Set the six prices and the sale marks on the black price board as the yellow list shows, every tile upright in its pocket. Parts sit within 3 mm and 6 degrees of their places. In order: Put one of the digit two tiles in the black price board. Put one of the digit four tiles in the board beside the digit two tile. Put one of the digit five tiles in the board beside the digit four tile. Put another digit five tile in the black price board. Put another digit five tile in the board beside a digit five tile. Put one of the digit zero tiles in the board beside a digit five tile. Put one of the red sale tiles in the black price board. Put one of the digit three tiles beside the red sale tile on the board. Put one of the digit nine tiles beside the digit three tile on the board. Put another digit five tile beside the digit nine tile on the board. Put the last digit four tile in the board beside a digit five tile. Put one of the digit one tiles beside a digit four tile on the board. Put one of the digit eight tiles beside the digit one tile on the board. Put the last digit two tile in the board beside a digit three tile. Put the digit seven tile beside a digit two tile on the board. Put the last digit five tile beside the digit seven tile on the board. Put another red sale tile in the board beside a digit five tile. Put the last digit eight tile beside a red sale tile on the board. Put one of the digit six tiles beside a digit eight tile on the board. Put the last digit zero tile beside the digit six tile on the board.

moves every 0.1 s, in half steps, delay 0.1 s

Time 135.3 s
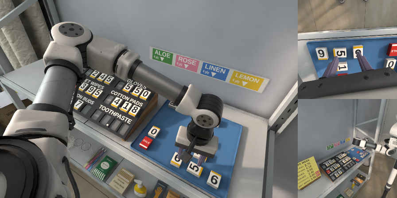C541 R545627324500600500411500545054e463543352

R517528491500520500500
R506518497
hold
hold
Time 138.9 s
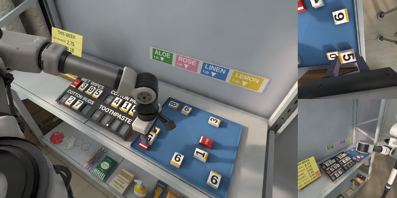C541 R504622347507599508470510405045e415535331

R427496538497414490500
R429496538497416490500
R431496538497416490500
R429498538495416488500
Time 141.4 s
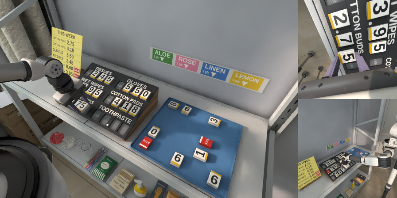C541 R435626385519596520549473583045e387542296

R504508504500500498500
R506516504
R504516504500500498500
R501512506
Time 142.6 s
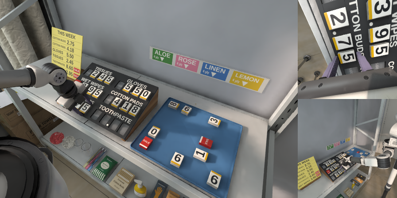C541 R436631387517595527548468582054e387543297

R500500498
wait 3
R499482494
R503464486
R527454470496500504500
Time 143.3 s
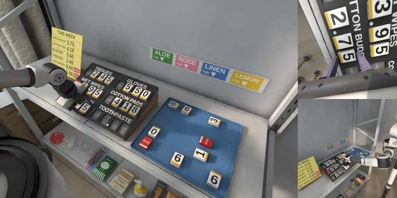C541 R436629386517595527548468582054e387541295

R558454453492500505500
R593464442489500507500e515474517
R614478435487500509500e515496535
R622490436485502509500e521514558
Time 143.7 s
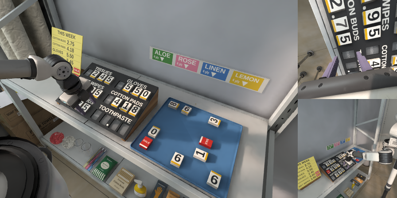C541 R450620376513597522549475583054e390535298

R622498438485502509500e534504573
R624502438485500509500
R625508440485500509500
R625514440485500509500
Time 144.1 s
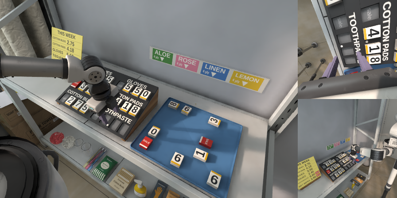C541 R477620362506599511551487585054e401533316

R621520442485502507500
R606530451487502507500
R586538459490500505500
R550540476
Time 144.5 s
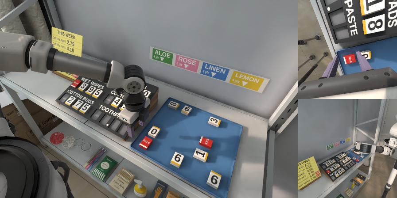C541 R501625351500600502552498585054e420535335

R521534490498500500500
R504520498
hold
R500500500
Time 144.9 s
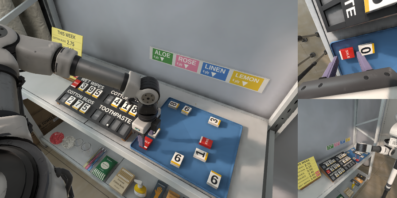C541 R506631348500600500552500586054e423538338

hold
R500502500
R500512500
R502522498
R502524498
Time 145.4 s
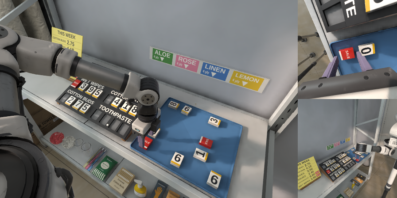C541 R506633348500600500552500586054e423540338

R500520498500500500486
R500512500
R500506500
hold
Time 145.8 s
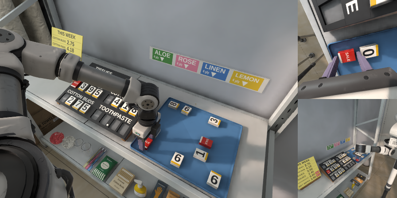C541 R506636348500600500552500586053e424541339

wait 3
R500500500500500500493
hold
R500500500500500500504
hold
R500492500
R498478500
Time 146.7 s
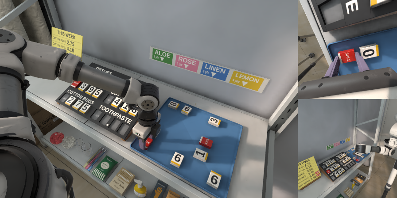C541 R506636348500600500552500586045e424541339

R492458503
R479436510502502498500
R456432520504500496500e444468449
R427442534507500493500
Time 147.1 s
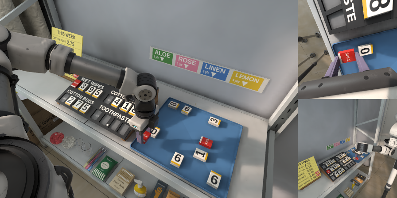C541 R501624350501600502552498585045e417535333

R404462546509500491500
R393478551511500489500
R389490553511500489500
R389498553511500491500
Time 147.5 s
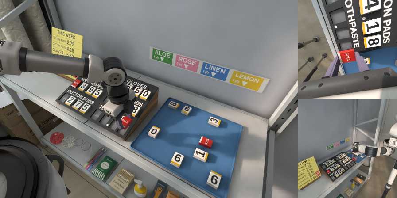C541 R479618361509599509552487585045e399534313

R391506553511500491500
R393514555511500489500
R401520552511500491500
R418524543509500493500
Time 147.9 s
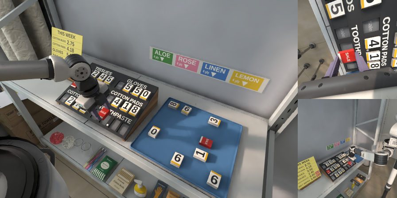C541 R456621372517597516550477583045e388541298

R445526532506500495500
R472526520
R491518511
R500508504502500500500
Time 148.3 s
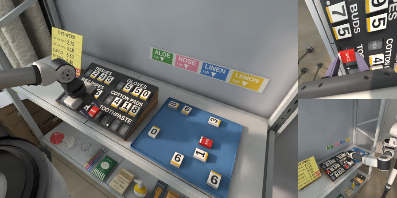C541 R449625377519596519550474583045e386547296

hold
hold
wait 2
R502508502498498500500
R503516506498498498500
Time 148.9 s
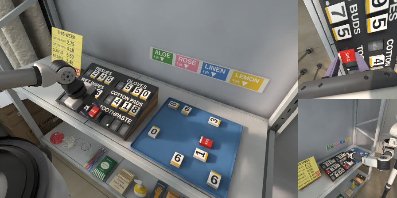C541 R449626377519596520550473583045e386547296

R503516508
R501512506
R499508506
R499506506504500500500
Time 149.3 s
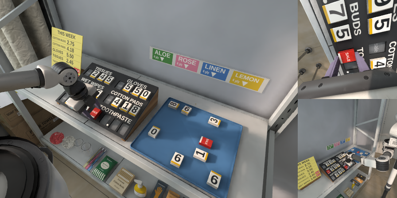C541 R449629379520596519549473583045e386549298

R502508504508498503500
R502508502514496505510
R502506500510496505509
R502502500506498502500
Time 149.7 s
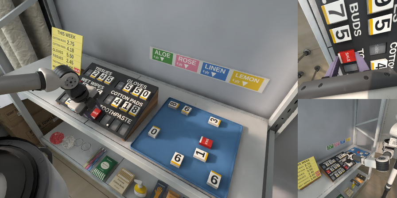C541 R450631379517595526548469582045e386548297

hold
R500502500
hold
hold
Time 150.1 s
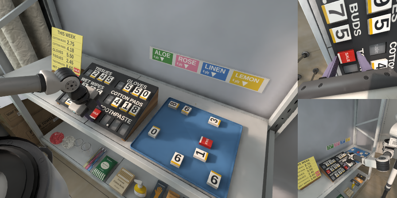C541 R450631379517595527548468582054e386549297

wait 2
R498482496
R497460490500502500500
R507432487500508502500
R525414490499518506500
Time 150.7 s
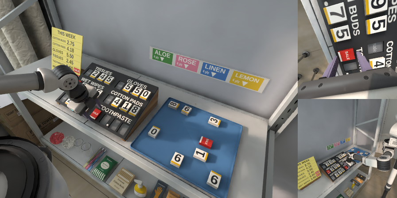C541 R449625378517595527549468581054e386544294

R558412503499532514500
R589424517497546518500
R610442529497554518500
R615456536497556518500
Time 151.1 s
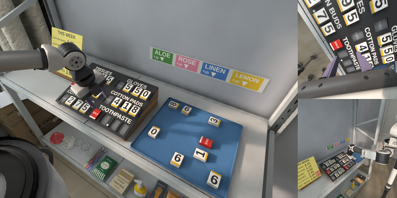C541 R464608380513597522571475565054e395534307

R619468538497558518500
R621476538497558516500
R621486538495558514500
R621492540495558514500
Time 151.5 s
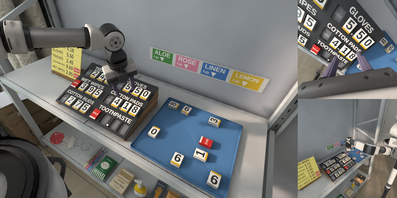C541 R489601387509599514595487530054e415532329

R621500542495558512500
R621508542495558512500
R621522542493556509500
R617536542493554507500
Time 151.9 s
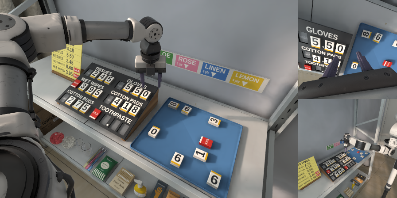C541 R515602396504600506599497487054e441537346

R605562539493550507500
R588584531496542506500
R556598521498528502500
R527598512500514500500
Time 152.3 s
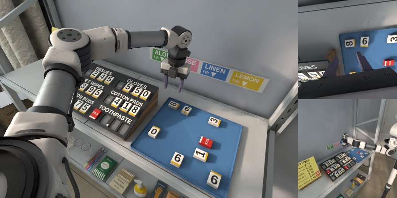C541 R537616403500600500589500455054e463550353

R507576507
R502548502
R500522500
R498508500
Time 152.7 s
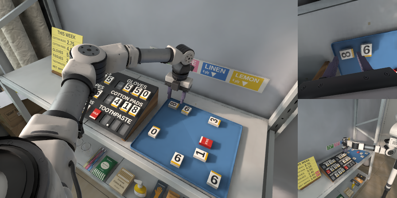C541 R539630404500600500588500452054e465556354

R498500502500500500500
hold
R500500500
hold
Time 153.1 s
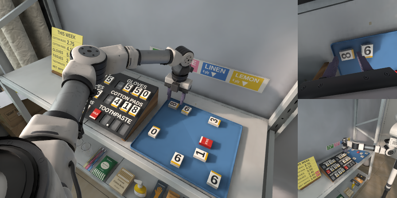C541 R539631404500600500588500452054e465556354

hold
R496508496
R493518491
R495520494
R498516498
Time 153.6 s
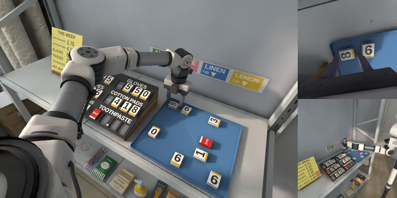C541 R538634403500600500588500452054e464557354

R500514500
R500514500500500500486
R500510500
R500506500
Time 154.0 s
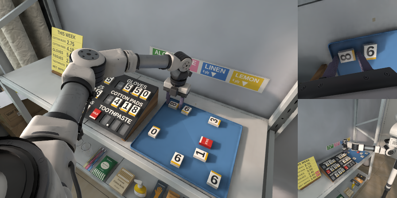C541 R538636403500600500588500452048e464559354

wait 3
R500502500500500500493
hold
R500502500500500500504
hold
R500492500
R500474500
R498440500500502500500
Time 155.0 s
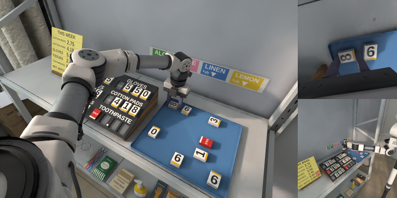C541 R538635403500600500588500452045e464557354

R492404497500504500500
R477384490502514500500
R454386480504528498500
R426408470506542499500
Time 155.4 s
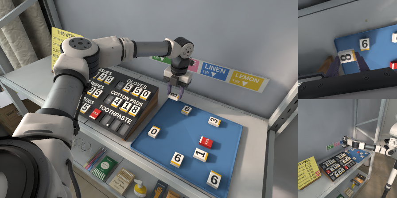C541 R534615401500600502584501445045e456545351

R403440460508554501500e387464464
R390472453510562503500
R384496450510566503500
R384512450510568503500
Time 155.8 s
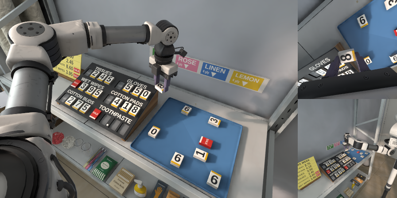C541 R513604393502600509555506417045e430539342

R386522450510566505500
R386530452511564507500
R388536452511564507500
R390542453511564507500
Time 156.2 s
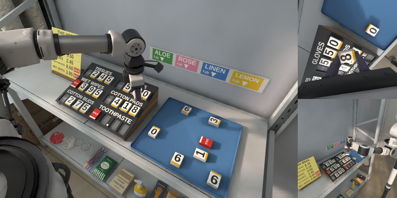C541 R489608383504599516510516402045e406542326

R391546455513564509500
R399548459513558509500
R411550464511552509500
R434548474507538509500
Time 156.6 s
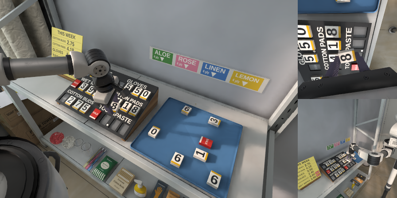C541 R466618374507597524466525409045e389547304

R463538489503522506500
R484526499502510502500
hold
hold
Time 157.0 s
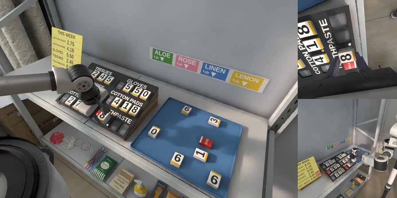C541 R459626371508596526451526417045e387550300

hold
hold
R502506504502500502500
R503512506
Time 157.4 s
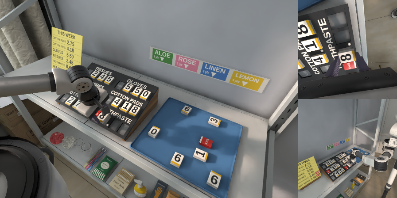C541 R459626372507596526451526417045e387550300

R504514504
R504512504
R506508504
R506506502500500498500
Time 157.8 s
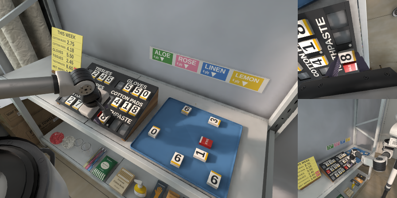C541 R460628373507596527451526417045e388552302

R504508502501502492500
R500510502503504486510
R500510502501502488509
R500508502501502494500
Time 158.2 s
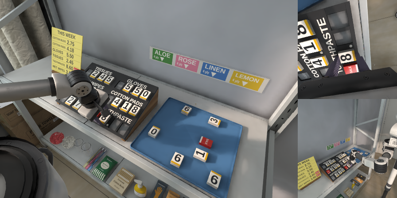C541 R460630373514595527452531418045e386555299

hold
hold
R500500500
hold
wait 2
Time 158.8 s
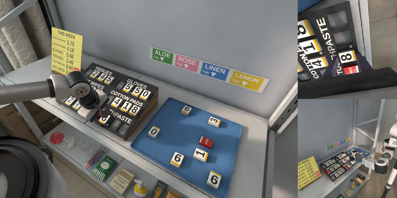C541 R460630373515595528452531418054e386556298

R502486494
R509470485498498502500
R539464465494498503500
R573470448492498503500
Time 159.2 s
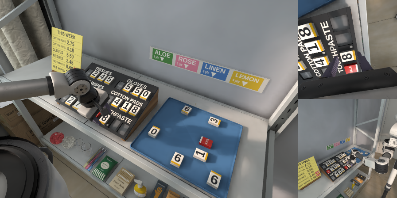C541 R464625369514596526452529417054e386552299

R602480438490500505500e536482569
R614490433487498507500
R620498432485498507500
R622502432485498507500
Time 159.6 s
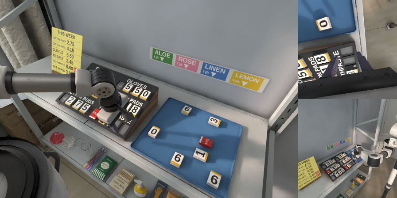C541 R487622355509598518452520414054e398548317

R622504434485498507500
R622508436487498507500
R622512438487498507500
R620514438488498505500
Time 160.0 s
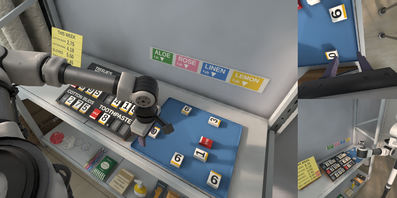C541 R513624341503600508453509412054e423548340

R609518443488498505500
R592524452490498505500e608530549
R559528469
R529526484496500500500
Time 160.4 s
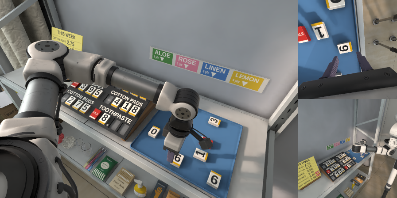C541 R532629331499600501454500411054e446553351

R510514495
hold
hold
hold
R499508506
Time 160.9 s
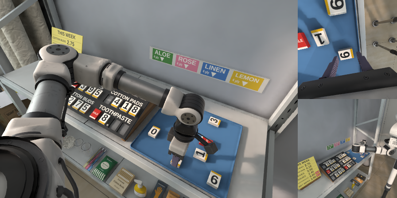C541 R534631330500600500454500411054e448555351

R501516510
R501518508
R502516502
R500516498
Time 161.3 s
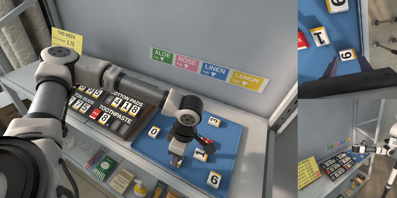C541 R534634332500600500454500411054e448556351

R500514500502500500486
R500508500
R500504500
hold
